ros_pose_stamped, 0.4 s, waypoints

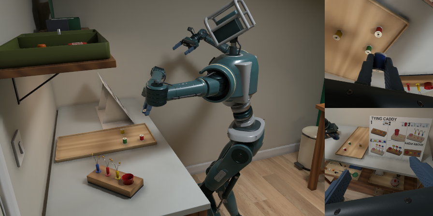R 446 -269 1235, 43 80 -42, 90 -41 16, 110. L 388 300 1014, 20 33 -92, -87 50 -1, 20. Base. Camera -316 1412 1536, 45 -82 -36, -88 -46 -4
right_pose: {position: {x: 0.4465, y: -0.2688, z: 1.2349}, orientation: {x: -0.683, y: -0.493, z: -0.486, w: 0.234}}
right_gripper: {position: 0.1100}
left_pose: {position: {x: 0.3877, y: 0.2995, z: 1.0135}, orientation: {x: -0.492, y: 0.847, z: 0.096, w: 0.175}}
left_gripper: {position: 0.0204}
base: {forward: 0.0000, left: 0.0000, turn_left: 0.000}

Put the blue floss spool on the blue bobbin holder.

right_pose: {position: {x: 0.4464, y: -0.2686, z: 1.2348}, orientation: {x: -0.683, y: -0.493, z: -0.486, w: 0.234}}
left_pose: {position: {x: 0.3460, y: 0.3535, z: 1.0274}, orientation: {x: -0.660, y: 0.746, z: 0.055, w: 0.064}}
left_gripper: {position: 0.0000}
base: {forward: 0.0002, left: -0.0001, turn_left: 0.000}
